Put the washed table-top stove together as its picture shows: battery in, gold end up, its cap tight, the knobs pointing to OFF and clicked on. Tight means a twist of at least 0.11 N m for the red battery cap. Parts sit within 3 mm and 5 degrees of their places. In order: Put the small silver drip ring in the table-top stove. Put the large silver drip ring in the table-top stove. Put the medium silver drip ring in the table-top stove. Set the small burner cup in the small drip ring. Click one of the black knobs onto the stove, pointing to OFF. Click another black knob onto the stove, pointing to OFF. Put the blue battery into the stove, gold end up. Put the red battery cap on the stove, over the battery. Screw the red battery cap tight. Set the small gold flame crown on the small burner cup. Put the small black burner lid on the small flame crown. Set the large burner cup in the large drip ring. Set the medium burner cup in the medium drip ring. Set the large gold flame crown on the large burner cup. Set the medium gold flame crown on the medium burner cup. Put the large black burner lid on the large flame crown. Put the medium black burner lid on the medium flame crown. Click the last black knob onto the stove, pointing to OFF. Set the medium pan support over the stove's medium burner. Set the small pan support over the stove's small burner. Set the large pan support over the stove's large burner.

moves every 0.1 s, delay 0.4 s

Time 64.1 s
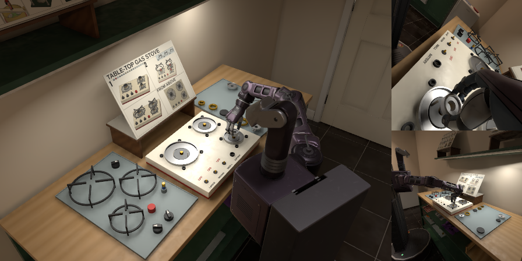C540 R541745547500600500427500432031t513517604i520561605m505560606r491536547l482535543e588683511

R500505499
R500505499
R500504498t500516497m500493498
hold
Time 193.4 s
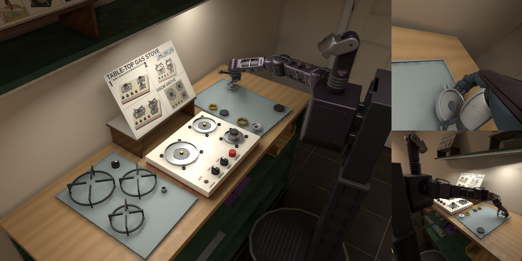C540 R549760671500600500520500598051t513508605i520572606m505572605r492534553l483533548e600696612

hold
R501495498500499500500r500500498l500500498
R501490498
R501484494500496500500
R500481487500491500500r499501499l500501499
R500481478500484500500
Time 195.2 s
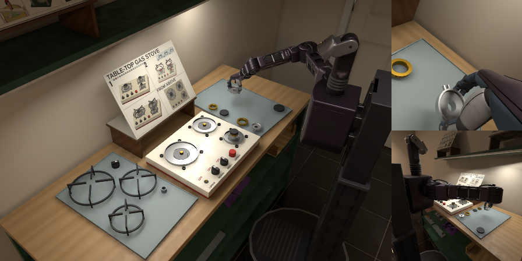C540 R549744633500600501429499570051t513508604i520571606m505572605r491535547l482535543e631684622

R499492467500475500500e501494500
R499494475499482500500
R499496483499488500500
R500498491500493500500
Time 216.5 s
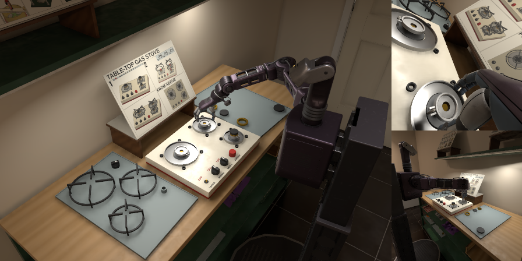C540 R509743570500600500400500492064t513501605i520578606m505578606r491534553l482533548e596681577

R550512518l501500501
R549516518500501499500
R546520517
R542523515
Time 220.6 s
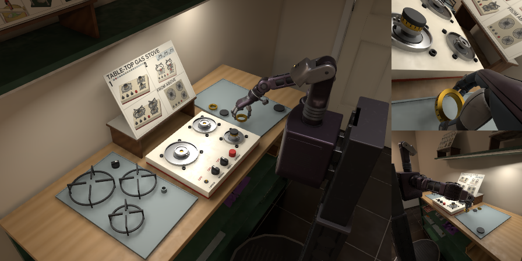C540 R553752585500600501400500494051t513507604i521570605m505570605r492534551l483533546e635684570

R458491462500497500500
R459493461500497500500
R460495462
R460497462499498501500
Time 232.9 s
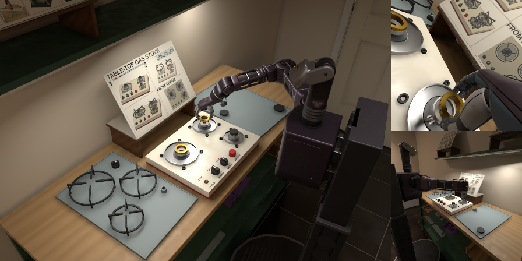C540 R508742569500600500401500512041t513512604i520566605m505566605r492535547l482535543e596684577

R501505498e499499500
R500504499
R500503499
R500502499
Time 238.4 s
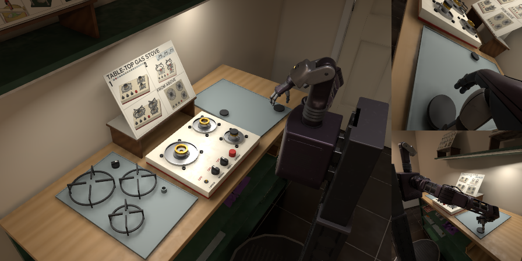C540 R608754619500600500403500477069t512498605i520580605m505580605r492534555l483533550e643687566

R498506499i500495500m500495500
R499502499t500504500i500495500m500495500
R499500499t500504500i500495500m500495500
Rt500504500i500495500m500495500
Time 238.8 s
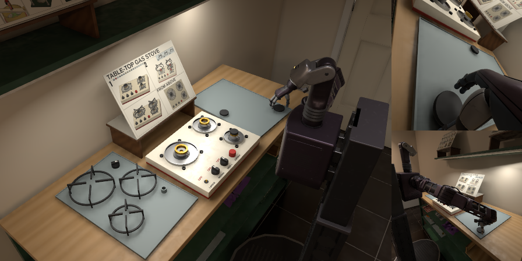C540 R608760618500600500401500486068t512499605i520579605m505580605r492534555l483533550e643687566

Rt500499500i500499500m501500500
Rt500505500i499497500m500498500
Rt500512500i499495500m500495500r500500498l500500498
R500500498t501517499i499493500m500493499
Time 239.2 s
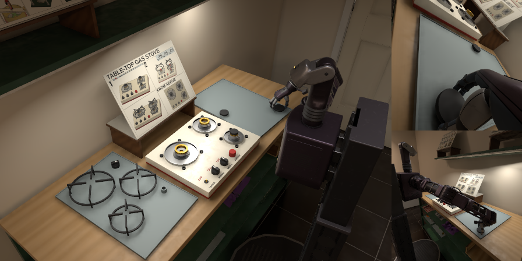C540 R608762619500600500401500485056t513504605i520573605m505573605r492534555l483533550e642687567

Rt501515499i499492500m500493499r500500497
R499498498t501516499i499491500m500492499l501500498
R498491498t501515499r500500498
R495483495r500500498l500500498
R485480487r500500498l500500498
R473480478500499501500
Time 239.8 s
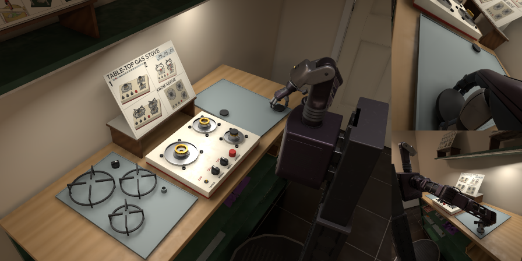C540 R608762619500600501401500485053t512506605i520572605m505572605r492534553l482533548e642687567

R464483471r499500498l500500498
R458486468500499500500
R456488466
R456489465r500501498l500501499
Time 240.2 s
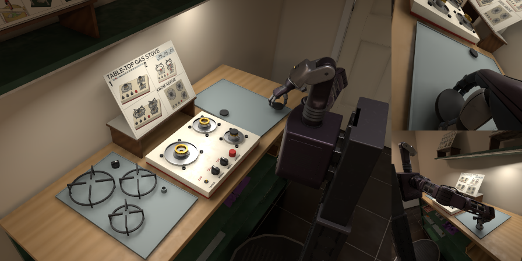C540 R604756615500600501401500485053t513506605i520571606m505572605r492534551l483533546e646687564

R457490465500499501500
R456489465
R456489465499499500500e487500509
R456489466499499500500e484502510
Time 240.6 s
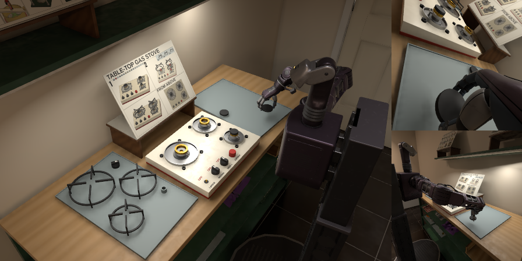C540 R586751601500600501401500484053t513506605i520571606m505572605r491534549l482533544e651684561

R456489466e481502512
R457489465500499501500
R457490465
R456490465
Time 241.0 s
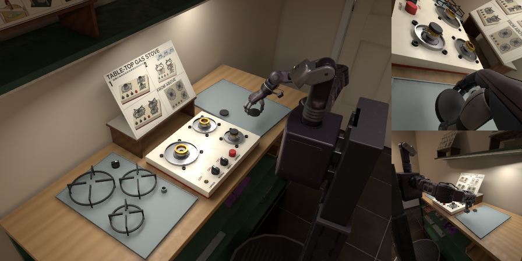C540 R567746586500600500402500482053t513506605i520571606m505572605r492534548l482534543e647683564

R456490465500499500500
R456491465
R456493465
R456495464499499501500e451499510
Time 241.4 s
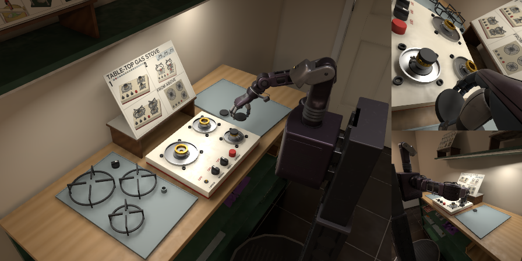C540 R548742571500600501402500481053t513506605i520571606m505572605r492534548l482534543e637684570

R456496465e448499505
R457496466500499500500e448501502
R457497464e446501498
R456496464
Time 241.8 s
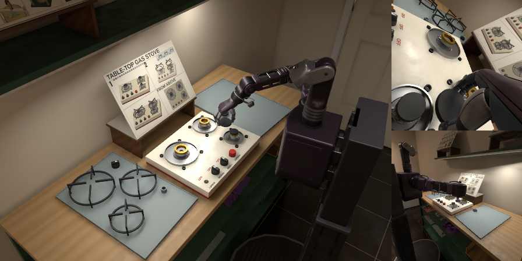C540 R529739556500600500402500480053t513506605i520571606m505572605r492534548l482534543e618685576

R457496465500499501500
R457497465
R457498465
R459498466
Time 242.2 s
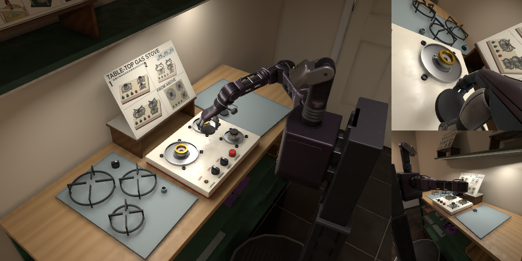C540 R509738541500600500402500478053t513506605i520571606m505572605r492534548l482534543e594685577

R467500473500499500500
R478502482
R490501491
R498499497t500516499i500492500r500501499l500501499
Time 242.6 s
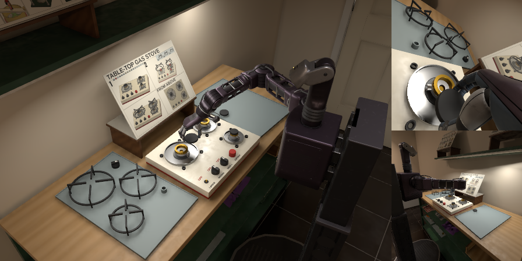C540 R490737526500600500403500477053t513506605i520571606m505572605r492534548l482534543e571686570

hold
hold
hold
hold
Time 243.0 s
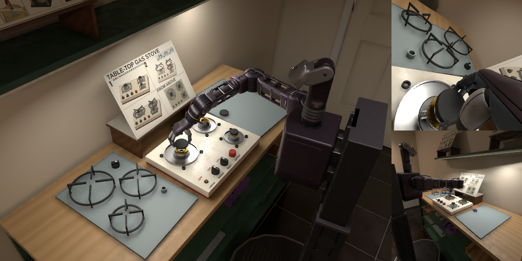C540 R482738519501600500403501477053t513506605i520571606m505572605r492534548l482534543e560687564

R501499499
R502499499
hold
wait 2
R500500499e500498500
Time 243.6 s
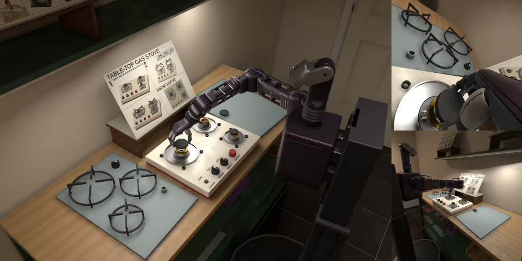C540 R482738519500600500403500477053t512506605i521571606m505572605r492535547l482535543e560687564

R499502499e500498500
R499504500
R499505500
R500504499
R501504498
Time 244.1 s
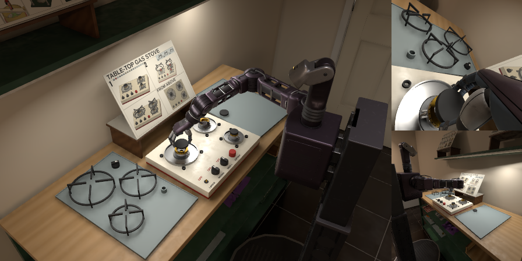C540 R482738519500600500403500477053t512506605i521571606m505572605r492535547l482535543e560687564

R501504498
R500504499t502516499i499492499r500501500
R500505499
R501505499
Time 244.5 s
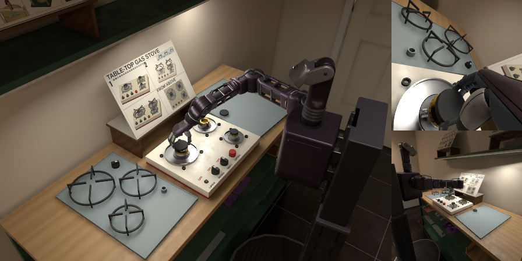C540 R482741520500600500403500477053t512506605i521571606m505572605r492535547l482535543e560688563

R501504499
R501503499
hold
R500499499
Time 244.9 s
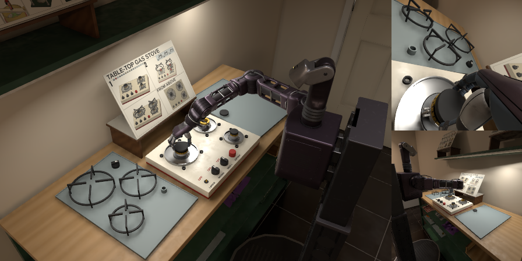C540 R482743520500600500403500477053t513506605i521571605m505572605r492536547l482535543e559690563

hold
hold
hold
hold
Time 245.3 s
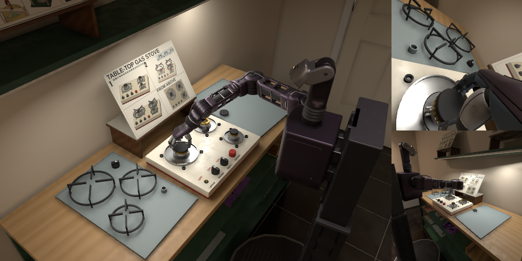C540 R482745520500600500403500477053t513506605i521571605m505572605r492536547l482535543e560690563

hold
Rt501510500i499495500m500495500
Rt500502500i500499500m500499500
Rt500498500i500502500m500502500
Rt500496500i500504500m500504500
Rt500495500i500507500m500506500r500499501l500500501
Rt500495500
Rt500498500i499503500r500498505l500499503
Rr500499504l501497504
R501497499l501498505
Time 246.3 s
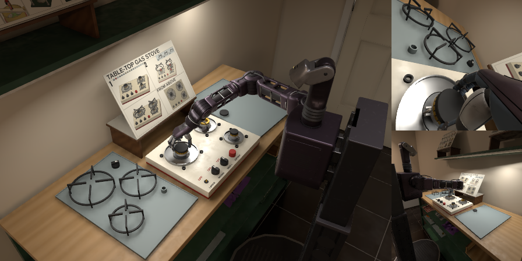C540 R482744520500600500403500477059t513503605i521574605m505574606r492536547l482535543e559690563

R501489499r500500504l500500503
R503482502r500500504l500500503
R507480508t500505500i500497500m500497499r500500503
R513483519500501501500t499500500i500499500m501500500
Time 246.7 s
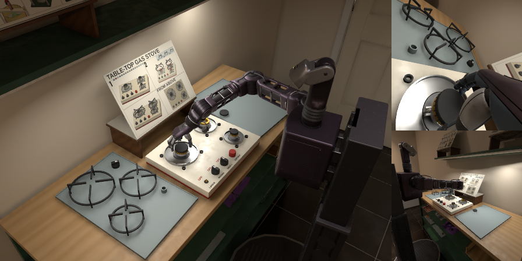C540 R482744520500600500403500477066t513500605i520579605m505578606r492534551l482533546e560690563

R521491534500502500500t500506500i500497500m500497499
R527498543500503500500t499500500i500499500m500499500
R529501546500503500500t500507500i500496500m500496500e541498517
R529502546501503500500t500501500i500499500m500499500e540495514
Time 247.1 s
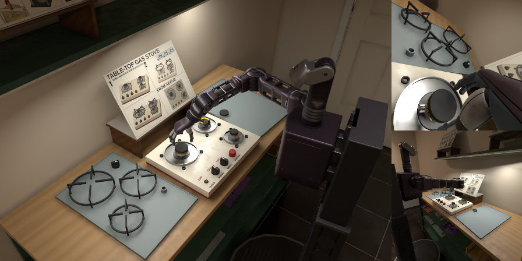C540 R484737523500600500403500477063t513502605i520577605m505577605r492534555l482532550e562687565

R529502545501503499500t500499499
R529501546500503499500t500497500m500501500
R529501547500503500500
R529502546500502500500
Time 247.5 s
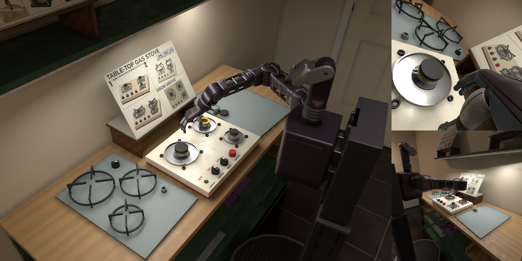C540 R495736542499600500402499481057t512505605i520575605m505575605r492534555l482532550e578686573

R529502546500502500500
R528504546501503500500
R528508546501503499500
R527514544500503499500
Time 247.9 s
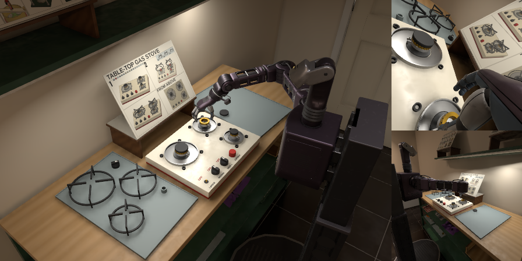C540 R508737563499600500401499485059t512503605i520575605m505575605r492534555l482532550e595685577

R526519543500503500500
R525522541e508505499
R524523539501502500500e505503499
R521521534501503500500
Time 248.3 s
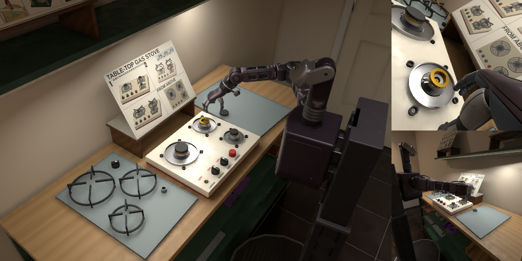C540 R520740584500600500401500489059t512503605i520575605m505575605r492534555l482532550e607686577

R515516524
R508510513
R503504504
hold
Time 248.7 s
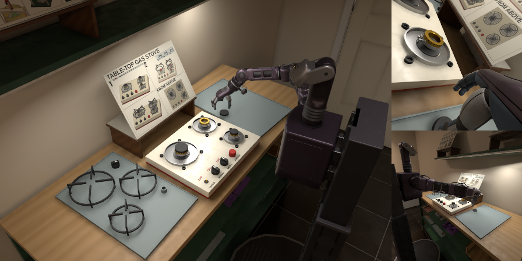C540 R531750602499600500400499493059t512503605i520575605m505575605r492534555l482532550e611688577

hold
R500505499
R499512499500500499500
R499515499
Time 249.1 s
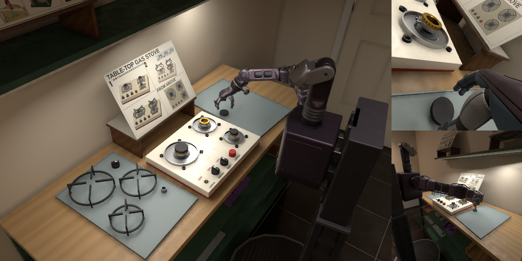C540 R534754607499600500400499494059t512503605i520575605m505575605r492534555l482532550e611690577

R499514499t500503500i500495500m500495500
R500510499
R500506499i500495500m500495500
Rt500503500i500495500m500495500
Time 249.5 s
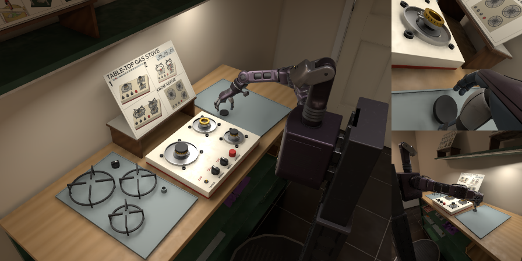C540 R534758607500600500400500494059t512503605i520575605m505575605r492534555l482532550e610692576

R500500499t500503500i500495500m500495500
R500500499t500503500i500495500m500495500
Rt500503500i500501500m500495500
Rt500503500m500500501
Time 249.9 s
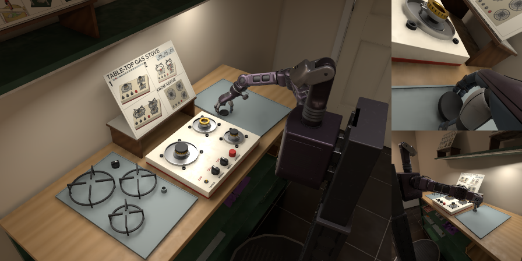C540 R534762608500600500400500494052t512506605i520570605m505570605r492534555l482532550e608694576

Rt500504500i500497500m500498500
Rt501510499i500493499m500495498r500500498l500501498
Rt501514499i499491499m500492498l501500498
R500498499t501514498r500500498
R499490498t501516498i499491499m500491498r500500498l501501498
R497481495r500500498l501500498
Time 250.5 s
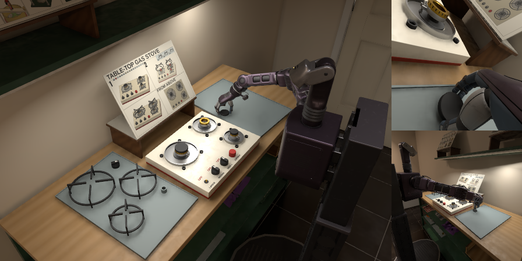C540 R534762608500600500400500494046t512508605i520568605m505566606r492534555l482532550e608694576

R491473485r500500498
R484468474r500500498l500500498
R478468466
R474471461r499500498l500500498
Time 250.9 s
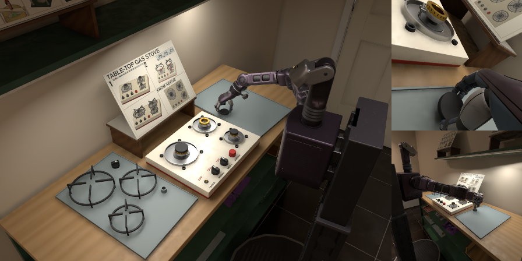C540 R534760607500600500400500494043t513510605i520565605m505565605r492534552l483533547e609693576

R472473458
R471475457r500500498l500501499e484490502
R471483456e480491501
R471490457
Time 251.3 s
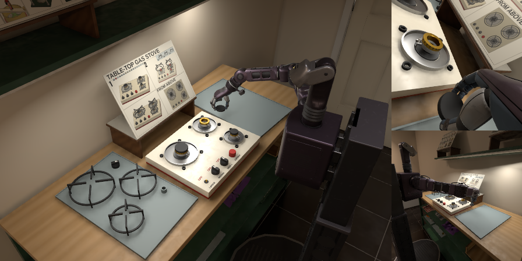C540 R526747596500600501400500494043t513509605i520565605m505564605r492534550l483533545e610689577

R477497466
R485500476t500516498r499501499l500501499
R493501487
hold
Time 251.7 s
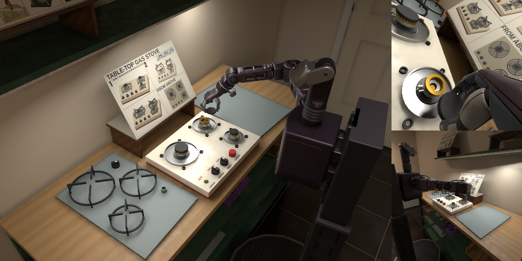C540 R514738577501600501400501494043t513509605i520565605m505564605r492534548l482534544e604685577

hold
Rr500501499
R501499499500501500500
R500501499
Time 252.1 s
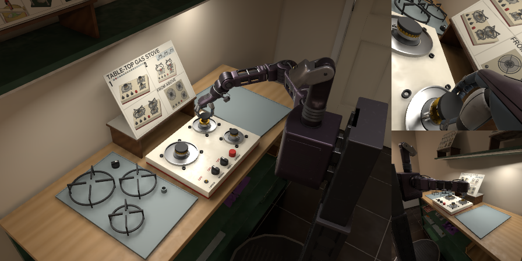C540 R508738569500600500400501494042t512509605i520565605m505564605r491535547l482535543e597685577

R499503499
R498505499
R499505499
R500505499
R500504499
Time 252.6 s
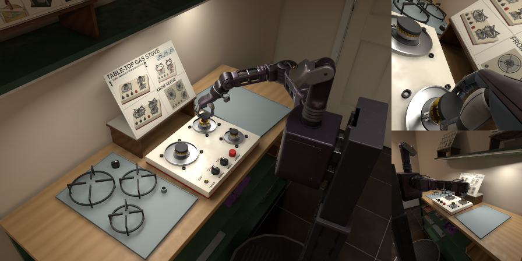C540 R508739569500600500400500495042t512509605i520565605m505564605r491536547l482535543e597685577

R500504498
R500504498
R501504499
R501505499
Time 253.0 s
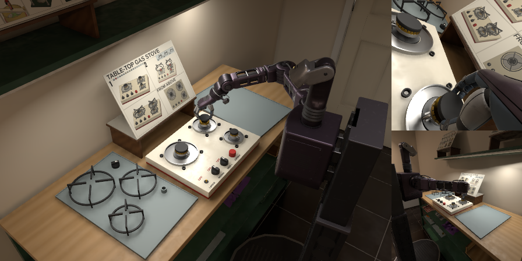C540 R507741569500600500400500495042t512509605i520565605m505564605r491536547l482535543e596686577

R500504499
R500502499
R500499499
hold
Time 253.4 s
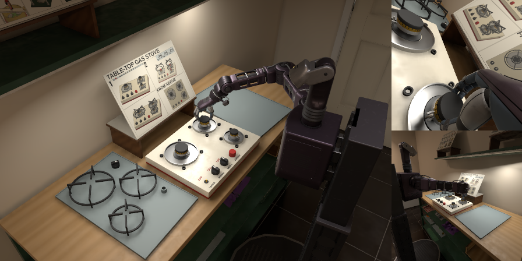C540 R507744569500600500400500495042t512509605i520565605m505564605r491536547l482535543e596687577

hold
hold
hold
hold
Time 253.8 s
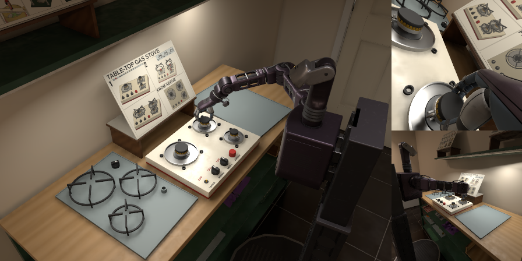C540 R507744569500600500400500495043t512509605i520565605m505564605r491536547l482535543e595687577

Rt501509499i500496499m500496499
Rt500501500i500499500m500499500
Rt500498500i500502500m500502500
Rt500496500i500504500m500504500
Rt500494500i500509500m500509500r500500501l500500501
Rt500495500r500499503l500499503
Rt500499500i500505500m500505500r500498506
Rt500502500i500501500l501498505
R500496499r500500503l500500503
R501489499r500501503
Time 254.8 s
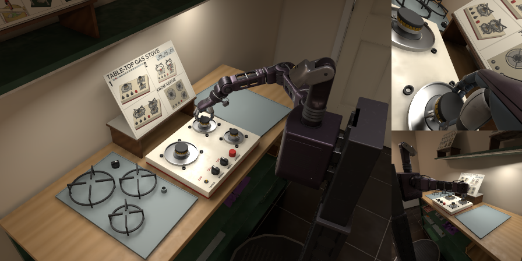C540 R507744569500600500400500495051t512505605i520569605m505569605r491536547l482535543e596687577

R501484499t500505500i500495500m500496500r500500503l500499503
R500483498l501499502
R500486498i500496500m500496500
R500492499t501504500
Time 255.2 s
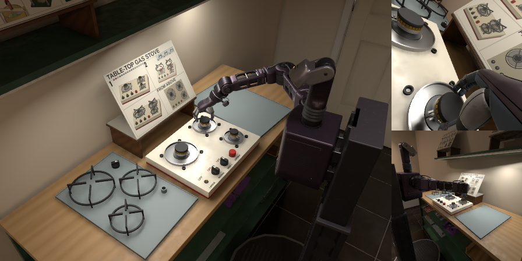C540 R507744569500600500400500495057t512504605i520574605m505573605r492534553l482533548e596687577

R500497499t500501500
hold
hold
B501503503
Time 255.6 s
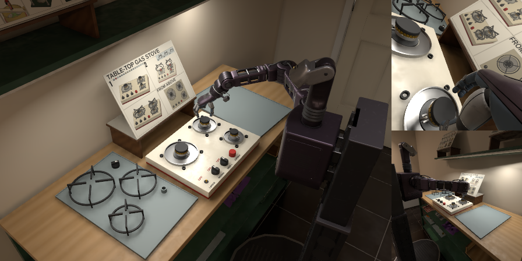C540 R507737569500600500400500495048t512509605i520569605m505570605r492534555l482533550e596685577

B504514513
B507530527
B509542539
B511547544
